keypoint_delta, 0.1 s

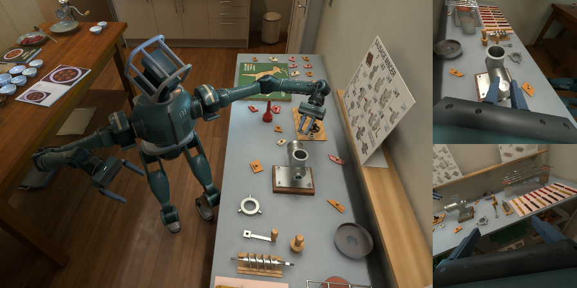R -330 778 547, 86 40 -32, -35 0 -94, 110. L 345 868 882, -44 59 -68, -83 3 55, 23. Base. Camera 1118, -4 73 69, 100 5 0

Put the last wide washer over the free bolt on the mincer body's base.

R500500500 L507509557525495476521491489 B500500500
